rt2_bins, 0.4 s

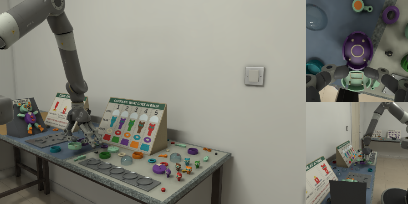R 512 160 54, 0 0 -100, 37 -93 0, 29, tips 0 -28 158, 30 111 167, 0 24 160, -30 111 167. Base. Camera -84 -938 441, 71 69 -15, 70 -71 1

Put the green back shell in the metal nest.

0 128 131 139 129 127 137 232 128 128 128 128 128 128 128 128 128 128 128 128 128 128 128
